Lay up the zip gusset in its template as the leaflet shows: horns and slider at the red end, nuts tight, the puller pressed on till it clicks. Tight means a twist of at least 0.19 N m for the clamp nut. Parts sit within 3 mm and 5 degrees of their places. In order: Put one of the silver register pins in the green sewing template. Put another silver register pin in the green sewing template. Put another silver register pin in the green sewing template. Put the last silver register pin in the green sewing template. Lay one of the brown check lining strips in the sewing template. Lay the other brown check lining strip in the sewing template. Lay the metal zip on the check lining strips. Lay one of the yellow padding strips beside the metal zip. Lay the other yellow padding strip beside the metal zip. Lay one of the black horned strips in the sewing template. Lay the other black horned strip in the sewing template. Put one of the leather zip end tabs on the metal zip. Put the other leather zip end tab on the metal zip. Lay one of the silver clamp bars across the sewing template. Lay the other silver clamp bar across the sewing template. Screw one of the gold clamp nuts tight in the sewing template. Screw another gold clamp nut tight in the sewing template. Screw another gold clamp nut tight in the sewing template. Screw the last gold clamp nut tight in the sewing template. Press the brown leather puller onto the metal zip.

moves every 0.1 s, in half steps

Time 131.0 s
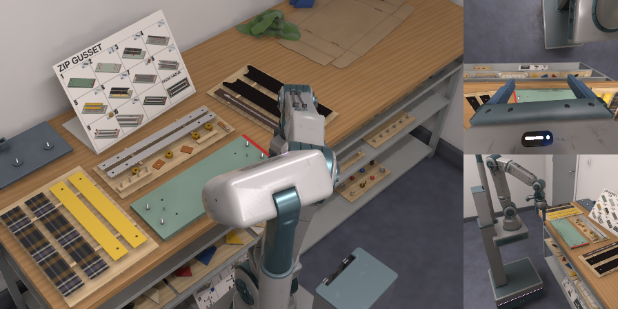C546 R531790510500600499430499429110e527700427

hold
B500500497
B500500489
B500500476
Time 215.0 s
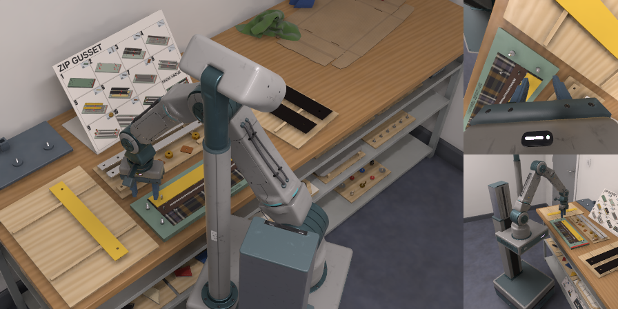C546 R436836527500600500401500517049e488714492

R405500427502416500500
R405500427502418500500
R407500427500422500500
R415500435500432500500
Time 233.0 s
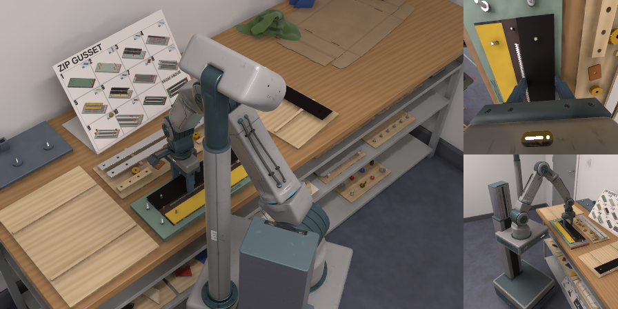C546 R461843545500600500435500576058e490715498

hold
hold
R500496498
R500494498
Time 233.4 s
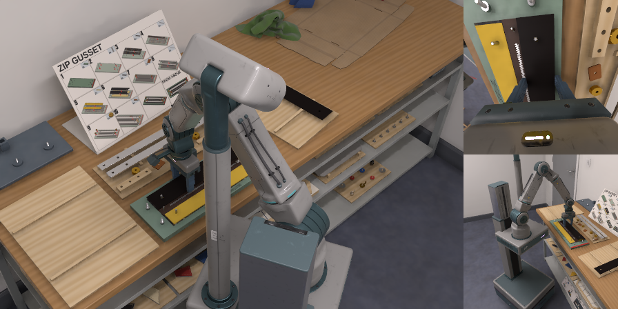C546 R461843545500600500435500576058e490715498

hold
hold
hold
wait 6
R500500500498498501500
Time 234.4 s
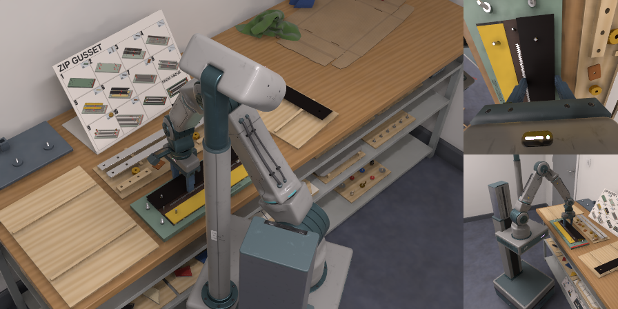C546 R461843545500600500435500576058e490715498

R500500500495498505500
R500502500494498507500
R500504500
R500506500
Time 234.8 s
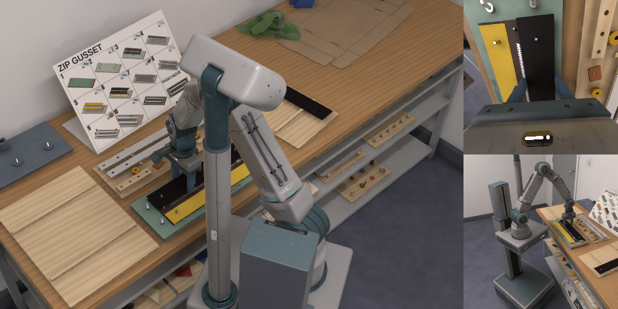C546 R461843545497600496434500575058e492715501

R498508500
R500506500
hold
hold
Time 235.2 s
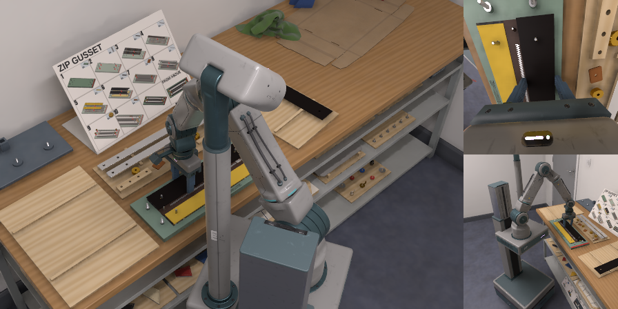C546 R461844545497600496434500575058e492715501

R500502498500500500514
R500502498500500500504
hold
R500502500
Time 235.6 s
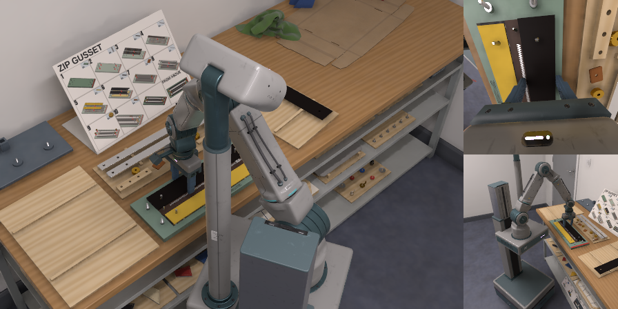C546 R461844545497600496434501575062e492715501

hold
hold
R500486500
R501468502
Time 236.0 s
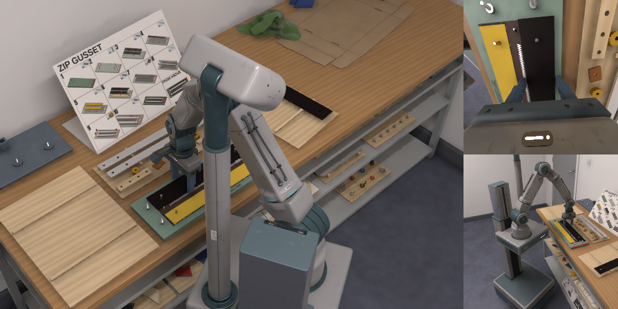C546 R461843545497600496434501575062e492715501

R507460506502498500500
R516464517502496500505
R538478538500490500500
R560492558500482500500
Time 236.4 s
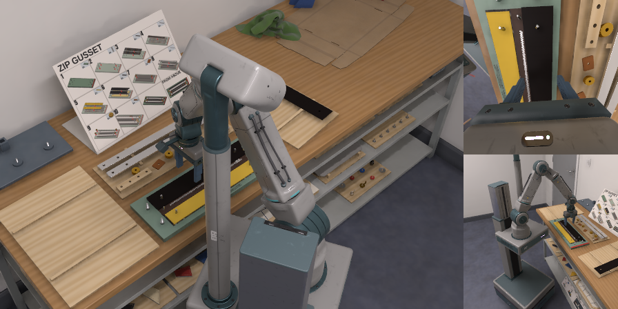C546 R466836551497600497430500571067e497712500

R575500572500472498500
R581500580500466498500
R584500583502458499500
R586500584502452499500
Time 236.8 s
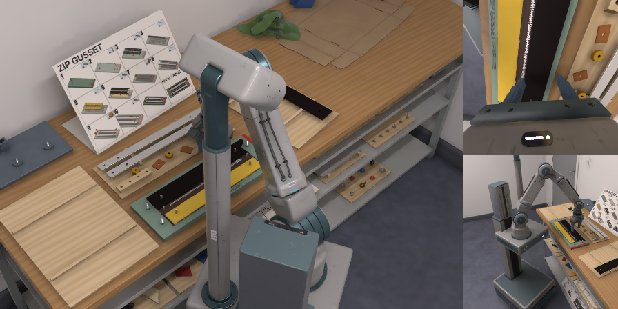C546 R484836568498600497412500548067e504713510

R586500584500450498503
R584500585500450498500
R584500583502450499494
R586498584502450499500
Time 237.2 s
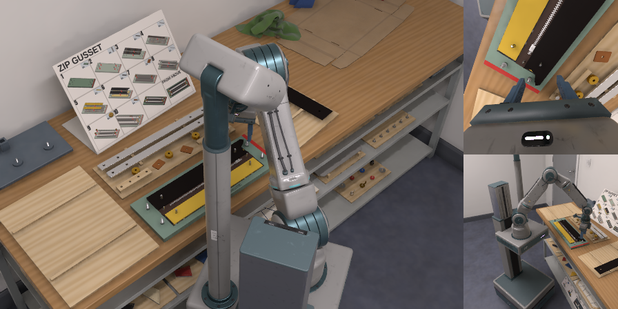C546 R502836587500600497401500512064e513718522

R586500584502450499500
R584500583502448500500
R584498583502448500500
R584498585502450499500
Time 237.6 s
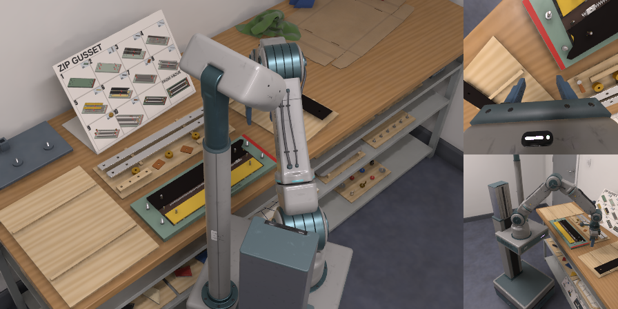C546 R521836606500600498404500473064e524725533

R584500585502450499500
R584500583502450500500
R584500583502454500500
R582500583502458500500
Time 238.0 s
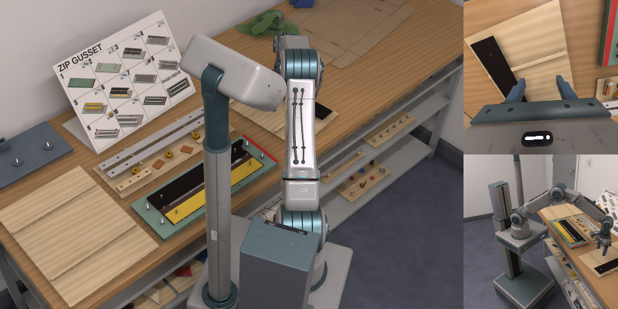C546 R537836622500600499417499444064e537736544

R579500580502466499500
R575500572502474499500
R554502555502482500500
R535506534500490500500
